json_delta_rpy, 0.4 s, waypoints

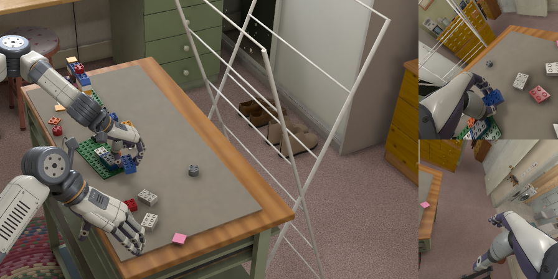R 616 -107 295, 0 0 -100, 100 0 0, 96, tips 15 -12 123, 21 106 124, 4 106 125, -13 107 122, -28 104 102. L 547 382 90, 1 0 -100, -89 -46 -1, 28, tips 15 -25 125, 24 -68 125, 6 -69 125, -10 -41 61, -21 -40 55. Base. Camera 855 -947 1214, -5 79 -61, 100 9 4

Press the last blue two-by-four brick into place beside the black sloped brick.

{"right": {"position": {"x": 0.0, "y": -0.2, "z": -0.1}}, "left": {"position": {"x": -112.5, "y": 108.8, "z": 13.7}, "rotation": {"roll": 0.2, "pitch": 0.5, "yaw": 13.3}, "grip": 0.14, "thumb": {"thumb_x": -0.2, "thumb_y": -4.1, "thumb_z": -0.5}, "index": {"index_x": -0.3, "index_y": 2.7, "index_z": -0.6}, "middle": {"middle_x": -0.1, "middle_y": 1.5, "middle_z": -0.5}, "ring": {"ring_x": -0.1, "ring_y": -0.2, "ring_z": 0.4}, "little": {"little_x": 0.3, "little_y": 0.0, "little_z": 0.0}}}
